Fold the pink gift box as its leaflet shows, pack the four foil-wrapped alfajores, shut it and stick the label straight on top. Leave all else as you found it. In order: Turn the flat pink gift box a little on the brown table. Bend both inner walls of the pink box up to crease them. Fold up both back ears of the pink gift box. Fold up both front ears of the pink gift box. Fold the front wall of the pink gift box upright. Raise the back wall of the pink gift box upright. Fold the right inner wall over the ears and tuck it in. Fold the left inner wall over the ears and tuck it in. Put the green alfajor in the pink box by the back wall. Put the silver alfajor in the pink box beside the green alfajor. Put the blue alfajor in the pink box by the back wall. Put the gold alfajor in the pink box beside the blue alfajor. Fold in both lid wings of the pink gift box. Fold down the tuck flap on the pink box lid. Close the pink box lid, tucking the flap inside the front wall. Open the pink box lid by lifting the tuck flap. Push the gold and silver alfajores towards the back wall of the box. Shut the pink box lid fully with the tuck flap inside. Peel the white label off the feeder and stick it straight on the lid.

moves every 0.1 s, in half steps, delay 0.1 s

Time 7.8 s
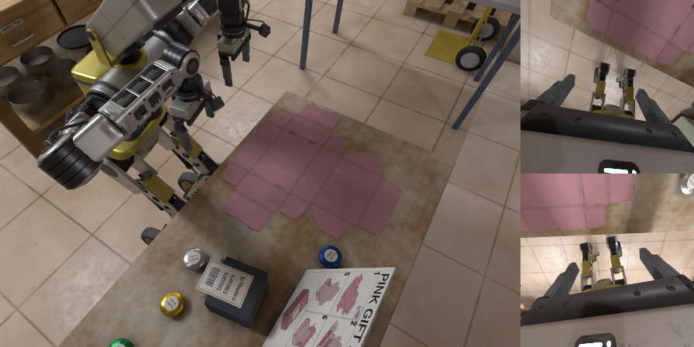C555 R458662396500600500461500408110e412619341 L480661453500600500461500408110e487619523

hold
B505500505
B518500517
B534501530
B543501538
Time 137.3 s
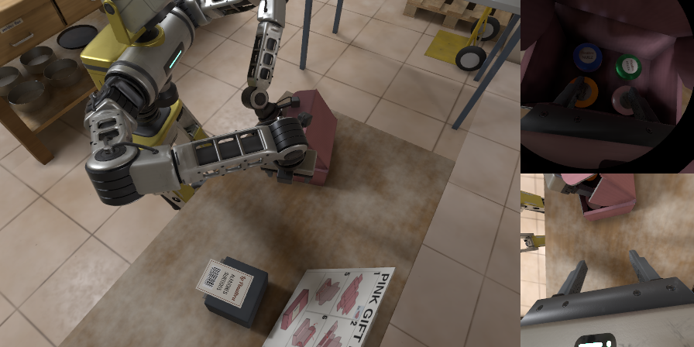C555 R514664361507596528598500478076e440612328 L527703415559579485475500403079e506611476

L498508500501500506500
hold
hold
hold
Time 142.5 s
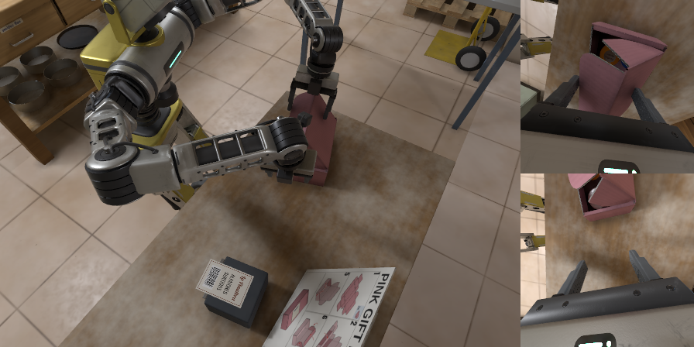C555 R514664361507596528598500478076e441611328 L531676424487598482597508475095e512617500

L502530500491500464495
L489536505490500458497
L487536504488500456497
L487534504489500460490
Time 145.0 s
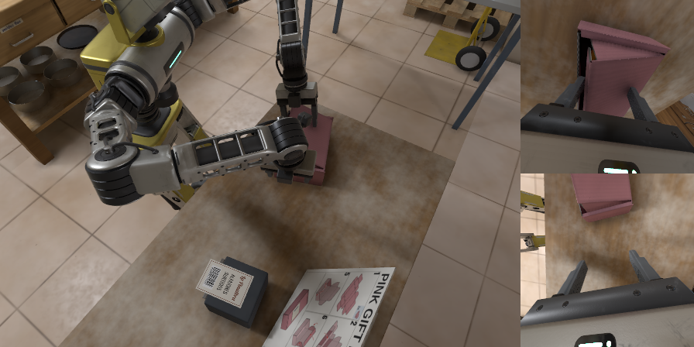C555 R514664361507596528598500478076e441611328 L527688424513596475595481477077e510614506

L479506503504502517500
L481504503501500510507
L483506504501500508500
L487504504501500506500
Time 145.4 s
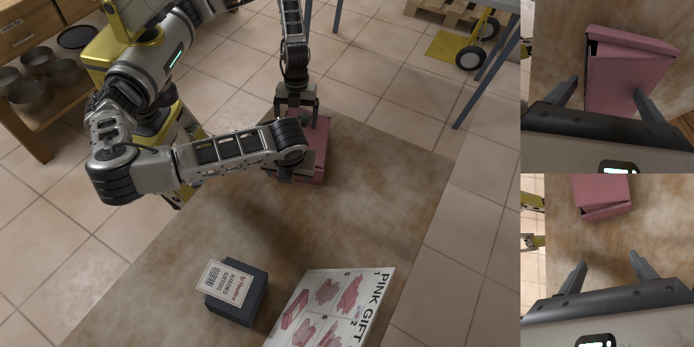C555 R514664361507596528598500478076e441611328 L523689425504597477597491476100e511616506

L494504501501500504500
hold
L498502500
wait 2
L496504497501496504500
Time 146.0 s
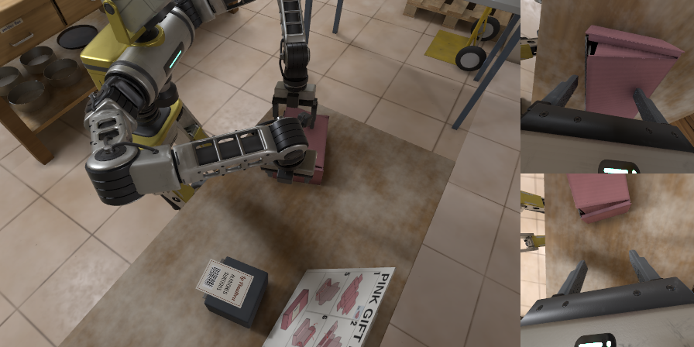C555 R514664361507596528598500478076e441611328 L522689425502598478597493476100e511616506

L494504497501492506503
L494506497501494506500
L496508499501496508500e501500494
L494512501501498508500e501502494
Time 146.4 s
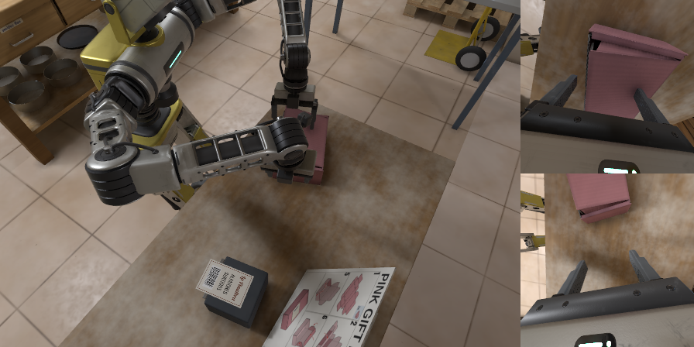C555 R514664361507596528598500478076e441611328 L522690425500598479598496480103e511617505

L496512501501500506500e503508496
L496518501
L498522502
L498518502502500502500
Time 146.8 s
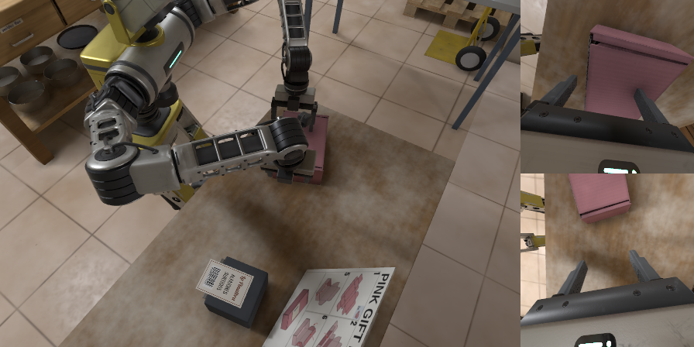C555 R514664361507596528598500478076e441611328 L521692425497598479598499481103e512618505

hold
hold
R497498493498478488462 L498464500
R491494489493458475500 L500424502501496504460
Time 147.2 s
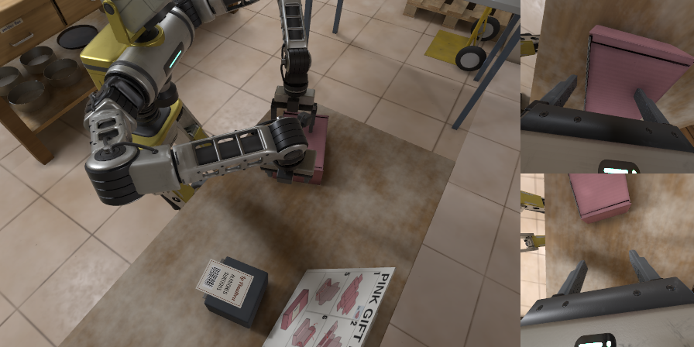C555 R514664361507596528598499480076e441611328 L521693425497598479598499481103e512618505

R488490484492450469500 L505412505503478507460
R488492486490448468500 L508434513507456509460
R490494484488448468500 L515456520509446509460
R490492484488450470500 L520472529511444508460e487470506
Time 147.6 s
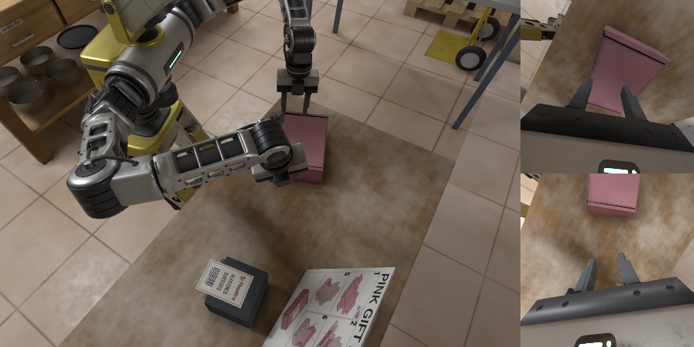C555 R512663358519594527595476518038e433615324 L522677427497598482600504502037e509611506

R490492486486450470500 L525484538509444507477e488476510
R490492486484450469500 L528492542509444507500
R490492486482450471500 L532500547509444505500
R490494486480450471500 L532502547509444505500
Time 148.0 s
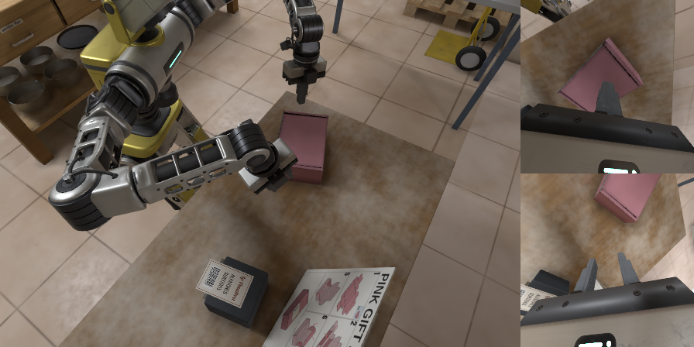C555 R509661355530592526574460554038e425618320 L528674435497599488590508543000e507606509

R488494486480452471500 L531502549510444503500
R488494486478452471500 L532500547510444503500
R490492484476452470500 L530498545508444501500
R490494484476454472500 L530498545508444501500e490486511
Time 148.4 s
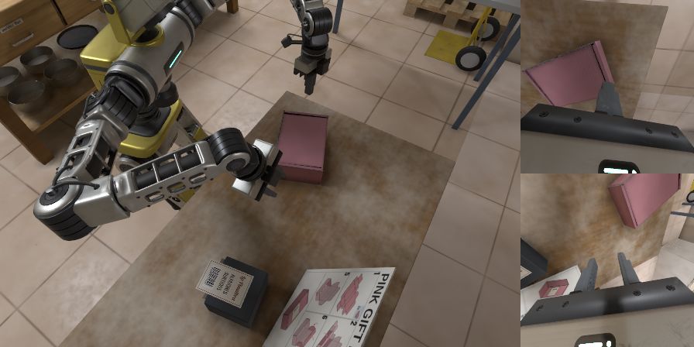C555 R507659352541588524540459582038e418623318 L534674445498600493564506577000e505605513

R490492486474454472500 L528494544508442501500
R488492486472454472500 L527490540508444501500
R490492486472456472500 L520490531506456499500e497500508
R490492486470456471500 L513486520504470499500e501506510
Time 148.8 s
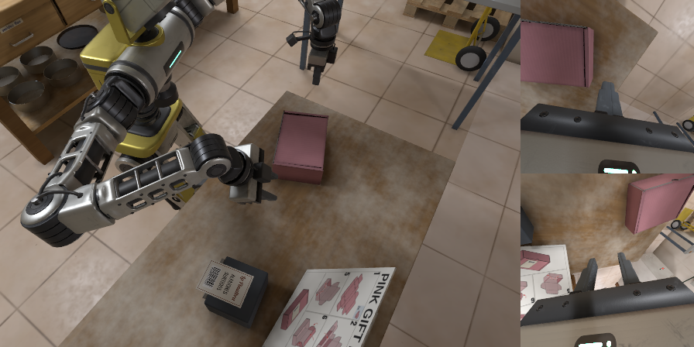C555 R505658349551583522502473596038e410627317 L540672454500600498527502596000e504602515

R490492486467458473500 L507454511
R490492486467458473500 L504418503502496500500
R488494486465458473500 L500398500
R488494484463460473500 L498400498
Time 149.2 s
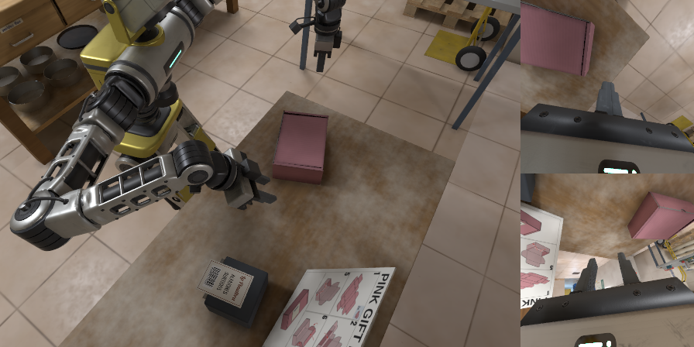C555 R502656346561577521468499595038e403632317 L542660456500600500517500598000e502601516

R490492486463462473500 L498420500
R490492486463462475500 L500446500
R490494484461462474500 L500472500
R490494484459464474500
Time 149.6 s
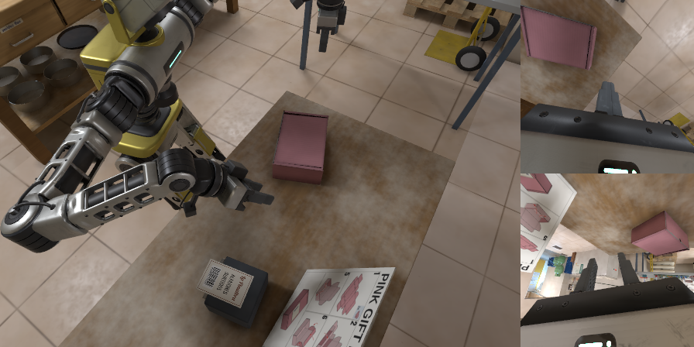C555 R500654343570569519446532578038e395636318 L542645456500600500518500598000e499595514

R490492486457466474500
R490492486457466474500e470526512
R490494486457468474500e472528510
R490492486457470476500e474528511
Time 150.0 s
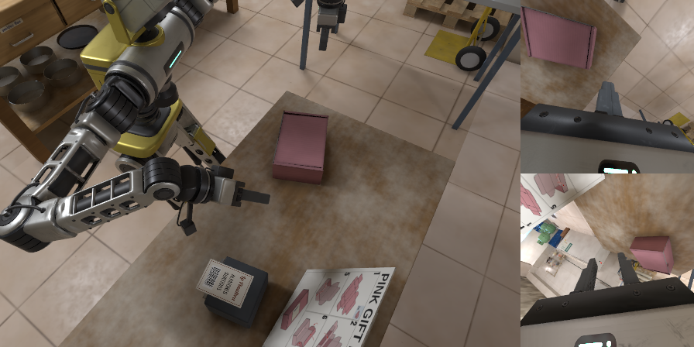C555 R498653340578560518439564547038e388641319 L542644456500600500518500598000e499595514

R488492486455470475500
R490492486455472475500
R491496489462480481500
R495496493473486488500
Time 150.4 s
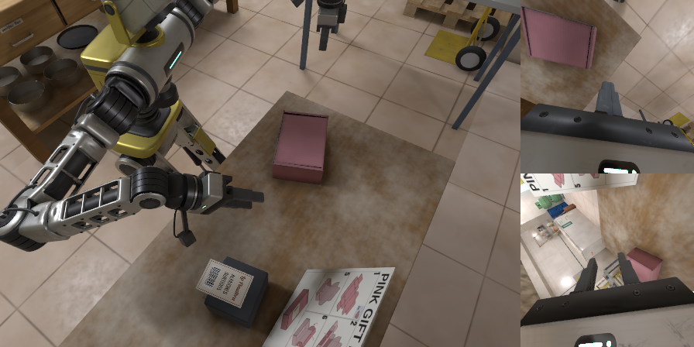C555 R496651337584551516447584511038e382647322 L541644456500600500518500598000e499596514

R497498495487492494500
hold
hold
hold
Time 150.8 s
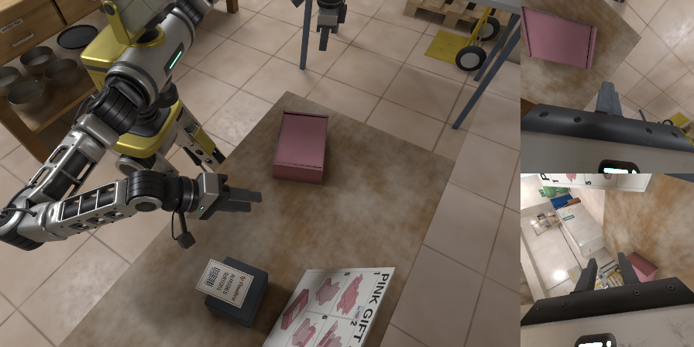C555 R495651336586549516450587501038e380648323 L542644456500600500518500598000e499596514

B500500496
B500500484
R500500500 B501500468
R498500498 L501500496 B501500452
L501500496 B501500441
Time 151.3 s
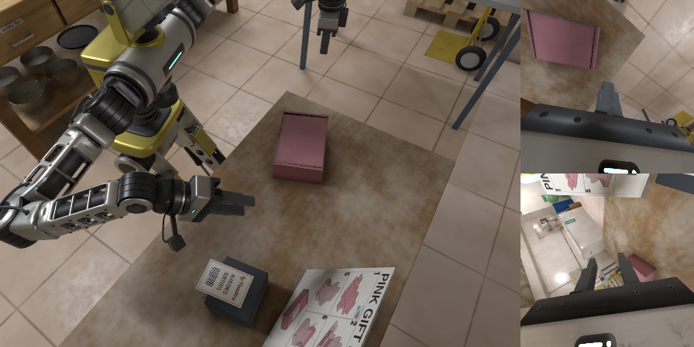C555 R490651332586549512450587503038e374648325 L542644450500600500522500597000e502596510

B501500434
R498500500 B501500432
B501500435
B501500442
